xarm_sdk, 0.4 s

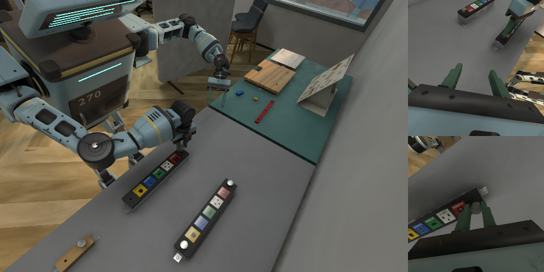R 446 110 93, -1 1 -100, 26 97 1, 24. L 431 384 165, 38 -66 -65, -87 -49 -1, 60. Base. Camera 811 -338 805, -34 58 -74, 80 59 10
right.set_servo_cartesian([446.0, 110.2, 93.5, 179.4, -0.5, 165.1])
right.set_gripper_position(183)
left.set_servo_cartesian([430.5, 384.1, 165.5, -179.0, -49.7, -61.4])
left.set_gripper_position(467)
base.move(0.0, 0.0, 0.0)

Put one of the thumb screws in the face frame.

right.set_servo_cartesian([448.1, 108.9, 91.6, 179.5, -1.0, 165.1])
right.set_gripper_position(0)
left.set_servo_cartesian([430.4, 384.3, 165.5, -179.0, -49.7, -61.4])
